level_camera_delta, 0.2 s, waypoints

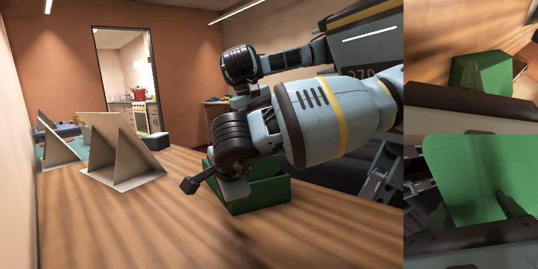R 159 148 672, 26 96 7, -93 27 -26, 96. L 23 242 496, -9 72 68, -23 -68 69, 0. Base. Camera 321, -2 21 98, 99 11 0

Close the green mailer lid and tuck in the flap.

R501500501500500500499 L491505546500500500501 B500500500
